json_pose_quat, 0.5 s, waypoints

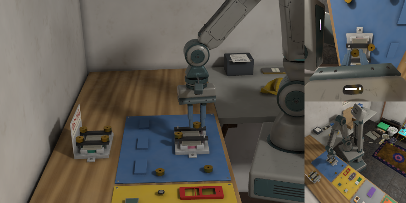R 347 108 888, 0 1 -100, 92 39 0, 24. Camera 39 1336 1484, 32 -87 -38, -94 -33 -5
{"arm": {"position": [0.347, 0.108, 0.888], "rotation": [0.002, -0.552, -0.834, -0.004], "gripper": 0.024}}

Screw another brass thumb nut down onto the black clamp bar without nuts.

{"arm": {"position": [0.344, 0.042, 0.875], "rotation": [-0.001, -0.116, -0.993, -0.002], "gripper": 0.015}}
